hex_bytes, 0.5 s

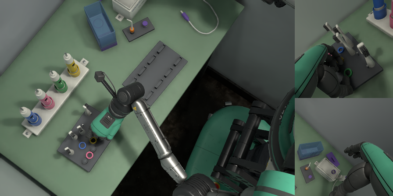R 30 955 615, 0 100 0, -91 0 42, 96, tips 15 -12 123, 21 106 124, 4 106 125, -13 107 122, -28 104 102. L -130 1277 245, -11 99 6, 65 3 76, 18, tips 17 -23 106, 17 -70 108, 6 -43 74, -10 -40 66, -21 -39 59. Base. Camera 1309, 1 97 26, 100 -2 0

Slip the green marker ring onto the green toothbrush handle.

8008008008008008000008008008008008008008008008008008008008008008007EC7F7862800800800D258008008008037FA7FF8008008007F48017F9800800800800800800
